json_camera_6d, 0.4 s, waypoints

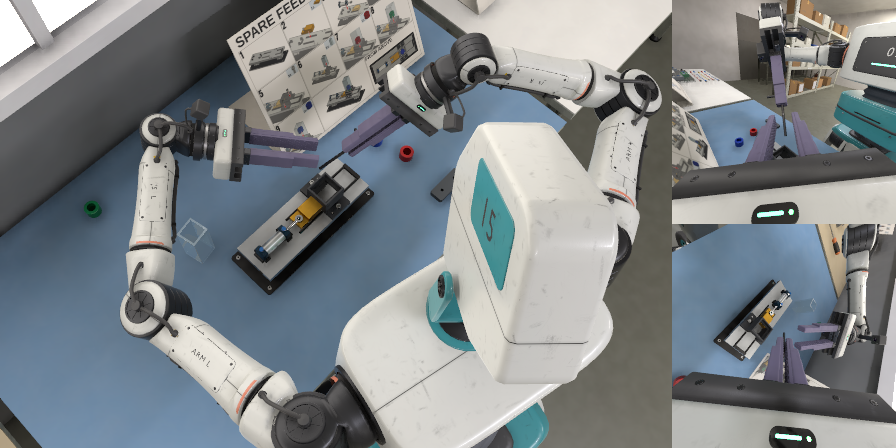R 27 -137 1119, -71 45 54, -70 -39 -60, 4. L -44 -126 1123, 98 8 20, 6 80 -60, 30. Base. Camera 1197, 4 -38 -92
{"right": {"position": [0.027, -0.137, 1.119], "rotation": [0.057, 0.802, -0.595, -0.700, -0.393, -0.597], "gripper": 0.004}, "left": {"position": [-0.044, -0.126, 1.123], "rotation": [0.210, -0.597, -0.775, 0.055, 0.798, -0.600], "gripper": 0.030}, "base": [0.000, 0.000, 0.000]}

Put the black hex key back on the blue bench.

{"right": {"position": [0.027, -0.136, 1.119], "rotation": [0.061, 0.804, -0.591, -0.695, -0.391, -0.604], "gripper": 0.000}, "left": {"position": [-0.009, -0.124, 1.131], "rotation": [0.208, -0.597, -0.775, 0.061, 0.798, -0.599], "gripper": 0.030}, "base": [0.000, 0.000, 0.000]}
